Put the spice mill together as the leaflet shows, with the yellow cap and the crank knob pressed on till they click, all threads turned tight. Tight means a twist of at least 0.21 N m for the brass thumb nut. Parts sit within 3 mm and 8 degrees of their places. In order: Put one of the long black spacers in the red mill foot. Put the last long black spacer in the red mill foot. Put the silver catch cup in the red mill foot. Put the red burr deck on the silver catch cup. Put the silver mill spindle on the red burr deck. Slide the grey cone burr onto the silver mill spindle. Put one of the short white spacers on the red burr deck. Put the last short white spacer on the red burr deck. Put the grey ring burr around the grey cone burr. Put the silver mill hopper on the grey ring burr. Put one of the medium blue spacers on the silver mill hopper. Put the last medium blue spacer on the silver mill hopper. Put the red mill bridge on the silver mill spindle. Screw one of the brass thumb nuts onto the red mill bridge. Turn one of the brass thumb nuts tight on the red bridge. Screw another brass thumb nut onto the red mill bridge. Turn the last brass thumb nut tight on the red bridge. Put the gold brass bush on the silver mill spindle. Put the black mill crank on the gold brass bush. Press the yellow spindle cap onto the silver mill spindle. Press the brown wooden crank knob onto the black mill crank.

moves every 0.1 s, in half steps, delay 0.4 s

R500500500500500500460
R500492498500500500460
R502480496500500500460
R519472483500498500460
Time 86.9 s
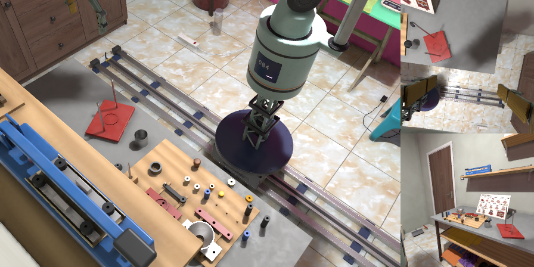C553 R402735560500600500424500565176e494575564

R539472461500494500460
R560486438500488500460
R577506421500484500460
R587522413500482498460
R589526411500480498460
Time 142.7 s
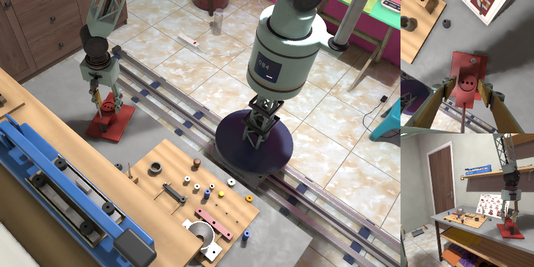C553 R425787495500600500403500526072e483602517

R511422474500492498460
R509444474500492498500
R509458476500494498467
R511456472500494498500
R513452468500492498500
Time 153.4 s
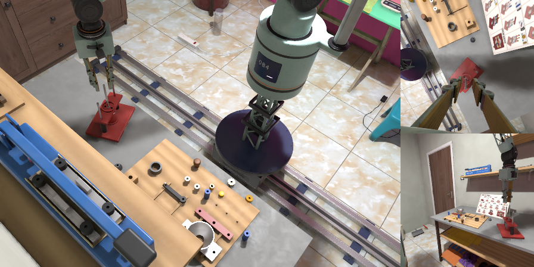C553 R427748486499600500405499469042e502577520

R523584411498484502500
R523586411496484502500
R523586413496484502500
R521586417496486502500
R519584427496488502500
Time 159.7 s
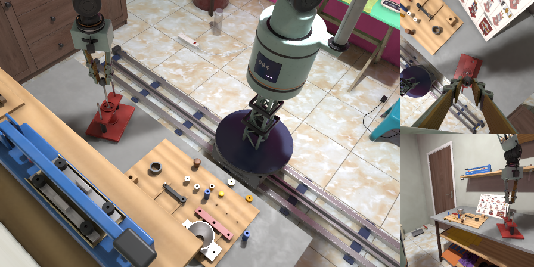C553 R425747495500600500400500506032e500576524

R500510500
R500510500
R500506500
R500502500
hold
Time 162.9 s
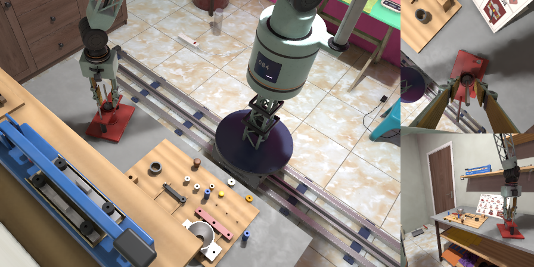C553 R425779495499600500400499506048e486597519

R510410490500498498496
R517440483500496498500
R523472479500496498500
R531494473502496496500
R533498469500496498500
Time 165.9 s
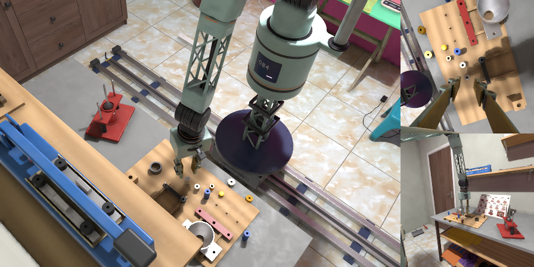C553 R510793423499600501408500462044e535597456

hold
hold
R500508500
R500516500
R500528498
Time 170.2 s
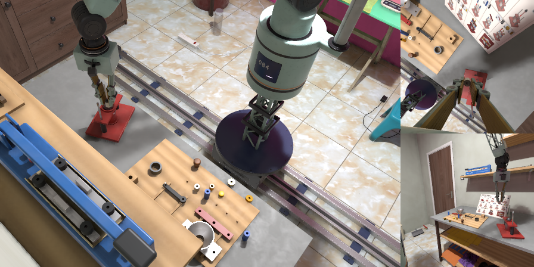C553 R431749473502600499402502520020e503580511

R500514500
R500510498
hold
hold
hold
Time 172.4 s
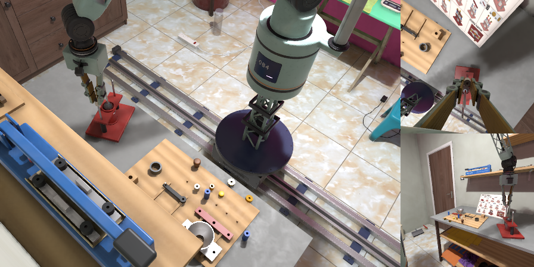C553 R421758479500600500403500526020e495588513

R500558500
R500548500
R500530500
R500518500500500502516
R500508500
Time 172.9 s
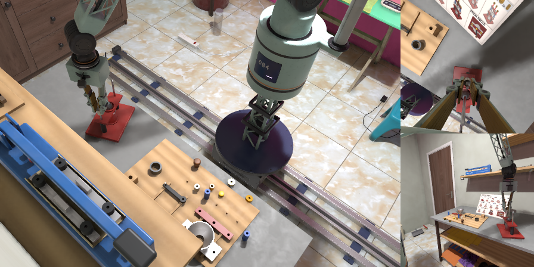C553 R421773478501600500403501526020e489598510

hold
hold
hold
hold
hold
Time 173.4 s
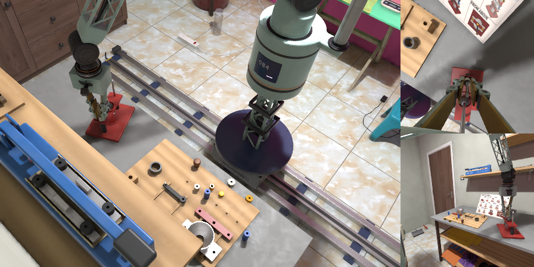C553 R421781478500600500403500526030e486603509

hold
R500486500
R500470500
R500442500
R500420500
R504404498
R510408494500498498508
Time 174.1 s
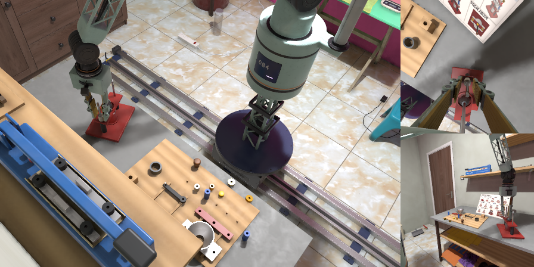C553 R421780478500600500403500526036e487602509

R514436489500496498500
R523466485502496498500
R533488479502494498500
R539498473500494498500
R535502475500494498500
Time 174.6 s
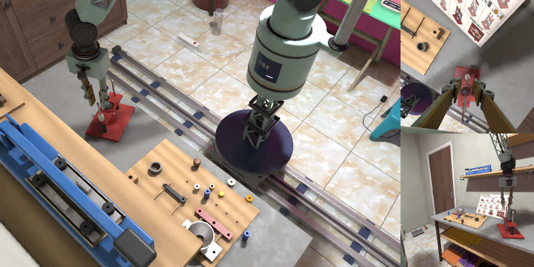C553 R422759478499600499403499525036e495588513

R535506477500496498500
R547512468500492498500
R566518456500488498500
R586528445500484498500
R596534435500482500500
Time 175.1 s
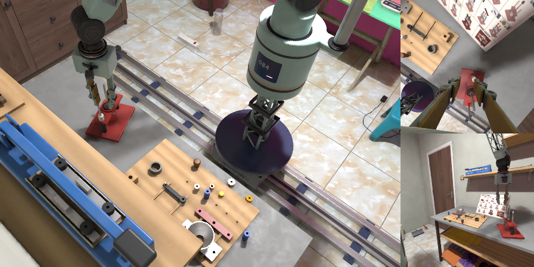C553 R430755473499600500402499520044e501583510

R603538432500480500500
R603538432500480498500
R600538434498480498500
R602536434498480498500
R602536434498480496500
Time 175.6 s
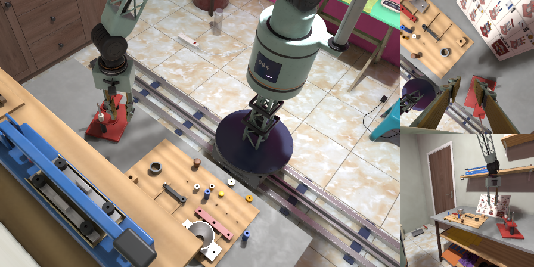C553 R452762458499600500400499507044e511582495

R602538434498480496500
R602540434498480498500
R602538434498480498500
R600536434498480496500
R600536434498480496500
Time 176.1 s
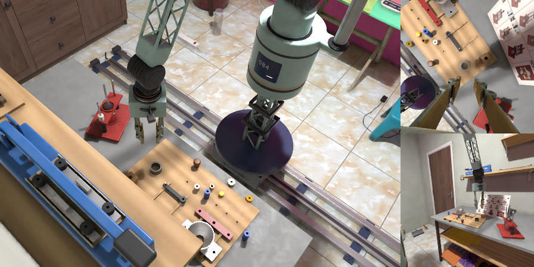C553 R476771442499600501401499490044e520584482

R598540433498480498500
R592544439498480498500
R568548454498486498500
R543550472
R518542487496498496500
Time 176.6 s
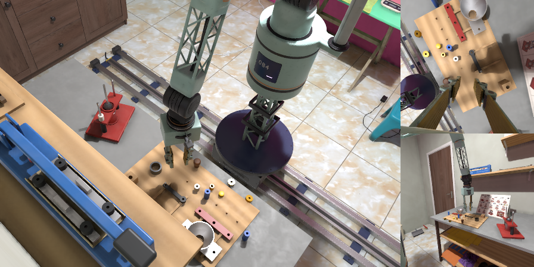C553 R504781425499600501404499471044e534589463

R506528496
R500514500
R500506500
hold
hold
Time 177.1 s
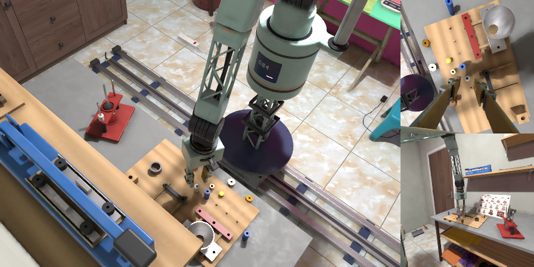C553 R520794414499600501408500461044e543599450

hold
R498508500
R498518500
R500530498
R502534500
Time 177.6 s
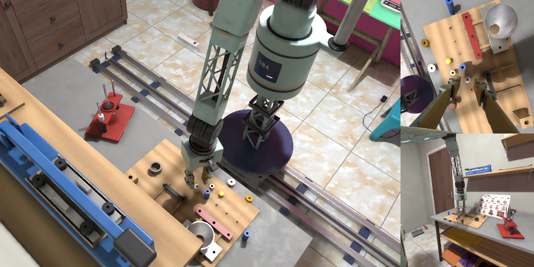C553 R520796414500600500408500461044e541600450

R500530500
R500520500
R500510500
hold
hold
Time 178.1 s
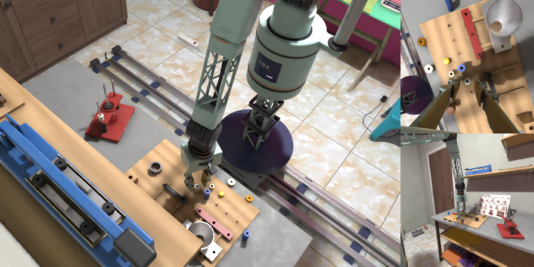C553 R520802414501600500408501461044e539606447

R500500500500500500467
hold
hold
hold
hold
hold
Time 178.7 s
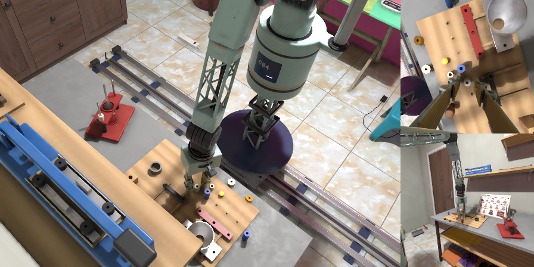C553 R520804414500600500408500461044e539607446

hold
hold
R500488500
R496472504
R487448516500502500500
R473434531500504500500
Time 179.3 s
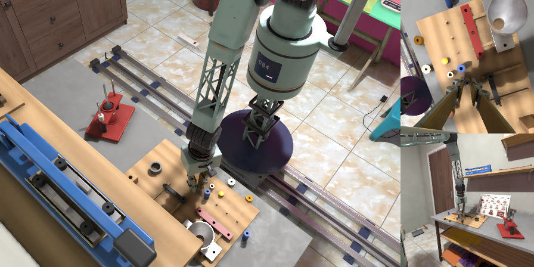C553 R520804414500600500408500461020e539607446

R452432552500510500500
R431442574502514498500
R421454585502516498500
R421456589504518498500
R421456587504518500500
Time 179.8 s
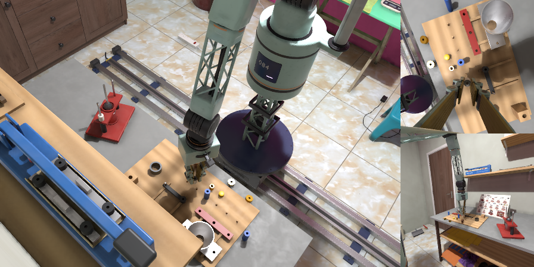C553 R516792419499600499407499463020e539599452

R419456587504518502500
R419456587504518502500
R421458587504518502500
R421458587504516500500
R421458587504516500500
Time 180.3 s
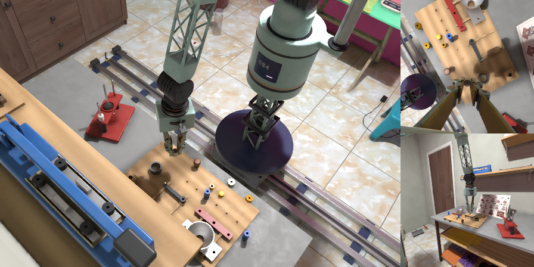C553 R495779441501600498402501478020e526586473

R419456589504518500500
R419456587504518502500
R419458587504516502500
R419458587504516502500
R419458587504518502500
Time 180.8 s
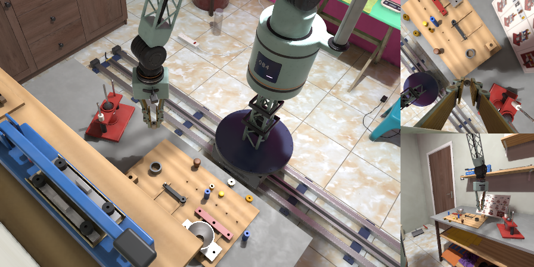C553 R474767464501600499400501494020e516578494

R419456587502518502500
R419458587502518502500
R419458585504518502500
R425464581504516502500
R431476574504514502500
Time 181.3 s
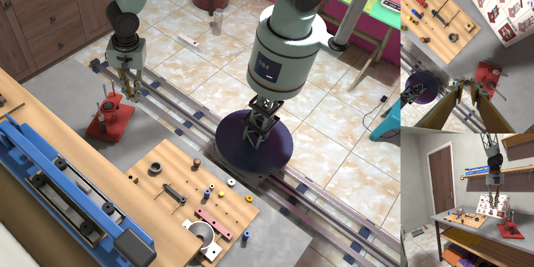C553 R452755487501600499401501510020e509572515

R448504554502510502500
R467530533
R483536515
R496526504
R500514498502500502500
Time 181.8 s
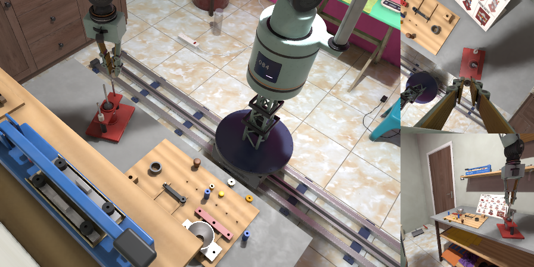C553 R432746508501600499403501524020e504570532

R500508498
hold
hold
hold
R500504500
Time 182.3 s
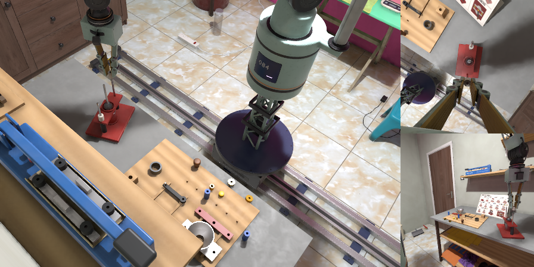C553 R429753511500600500403500525020e499575533

R500508500
R500512500
R500512500
R500512500
R500512500
R500512500
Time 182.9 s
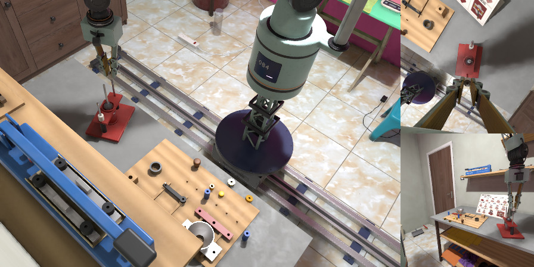C553 R429754511500600500403500525020e498576533

hold
R500502500
hold
hold
R500510498
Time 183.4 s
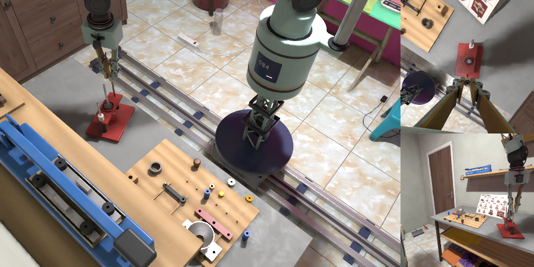C553 R429757512500600500403500525020e496578532

R500524500
R500544500
R500558500
R500566500
R500566500
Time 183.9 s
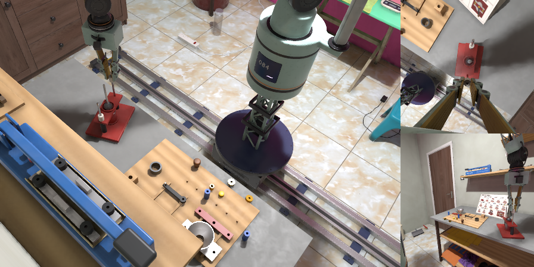C553 R429759511500600500403500525020e496578532

R502558500
R500548500
R500532500
R500518500500500500516
R500508500
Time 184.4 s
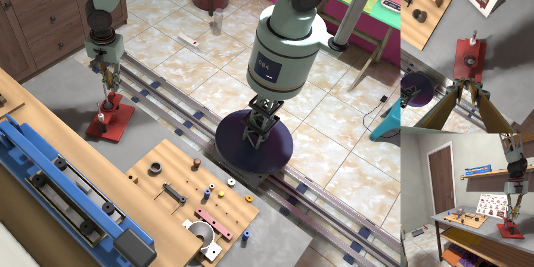C553 R429775511501600500403501525020e488588530

hold
hold
hold
hold
R500488500
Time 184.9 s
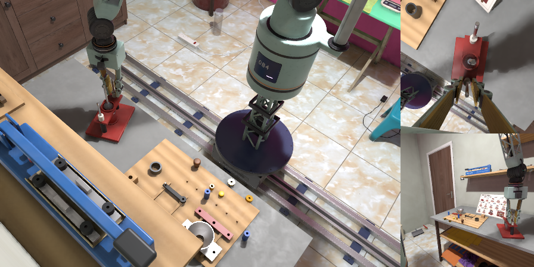C553 R429781511501600500403501525036e485594529

R500470500
R502442500
R502420500500500500500
R502402494
R506400488500500498534
R513418480500498498500
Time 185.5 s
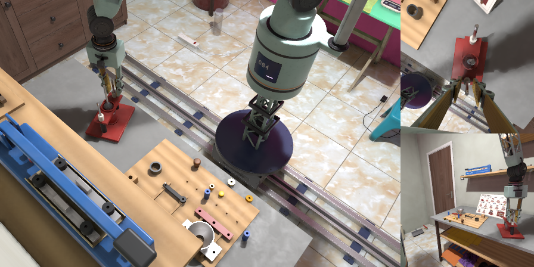C553 R429778511500600500403500525036e486592529

R517442475500494498500
R517464471502494498500
R517474471502496498500
R521480467500496498500
R521482465500494498500
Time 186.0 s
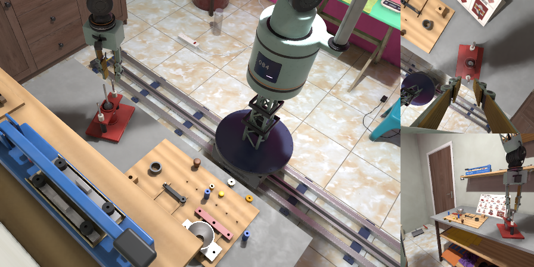C553 R431755509499600499403499525046e499576531

R521488463
R521496463498496498500
R521504469498496500500
R521508469500496500500
R530518455500494498500
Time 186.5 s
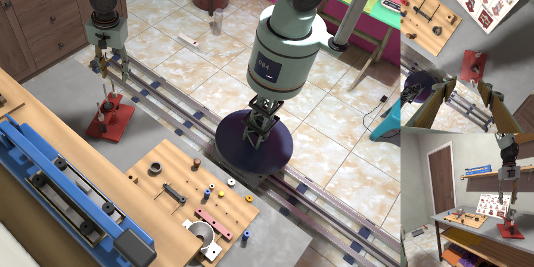C553 R436747501500600500402500520070e506570527

R538532439500492498500
R549548422498490500500
R555558412498486500500
R557564408498486500500
R557564408498486500500
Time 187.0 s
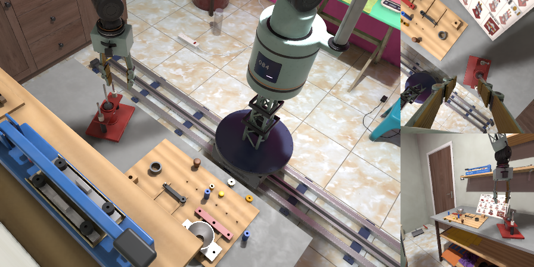C553 R443748491500600500401500516070e508570520

R559564408498486500500
R559564408498486500500
R559566408496486500500
R559564408496486500500
R555566410496486500500
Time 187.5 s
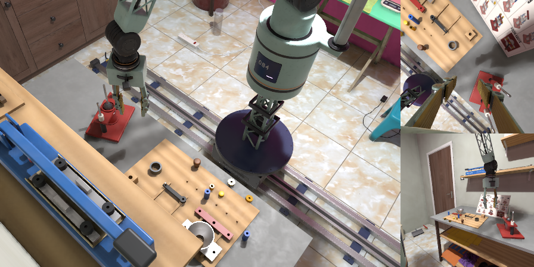C553 R457764468500600501400500504070e510579501

R551568418496486500500
R538564441496490500500
R523558465
R509544484
R502526494
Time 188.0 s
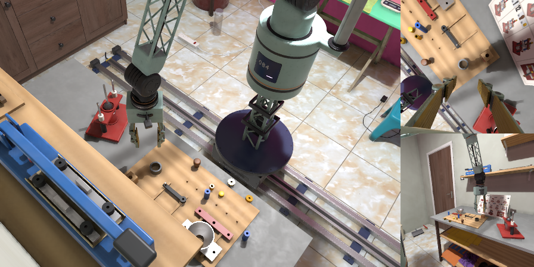C553 R473781444500600502400500491070e514592479

R500512500
R500506500
hold
hold
hold
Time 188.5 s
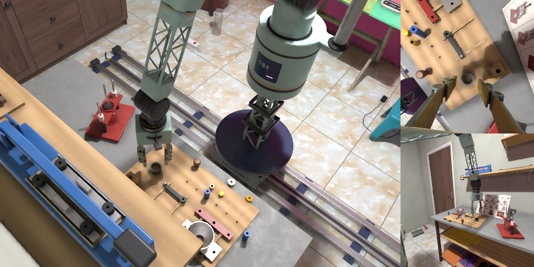C553 R479795434500600501401500487070e514603469

R498508500
R498516500
R500528500
R500534500
R500532500
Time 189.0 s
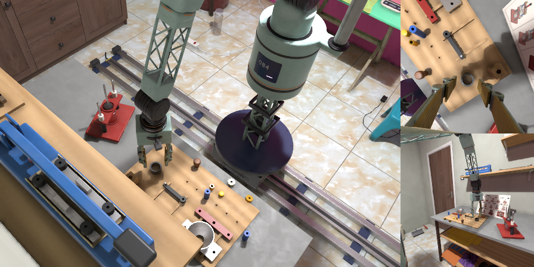C553 R479796434500600500401500487070e514603469

R500522500
hold
hold
hold
R500500500500500500467
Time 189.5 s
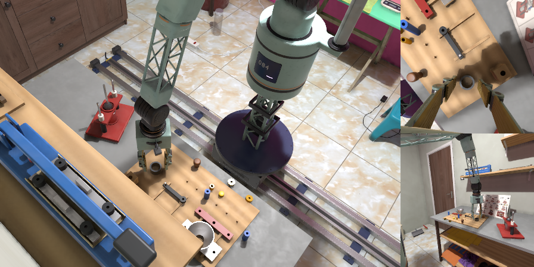C553 R479803434500600500401500487070e511609467

R500502500
hold
hold
hold
hold
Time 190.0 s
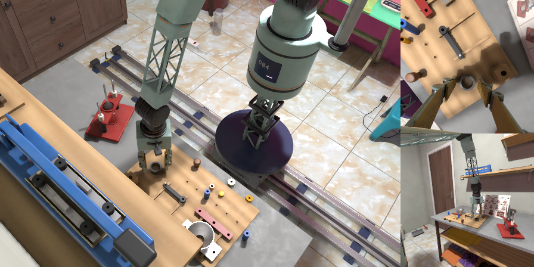C553 R479804434500600500401500487069e511610466

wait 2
R500488500
R498472502
R490444512
R479424523500502498500
R462416545500508498500
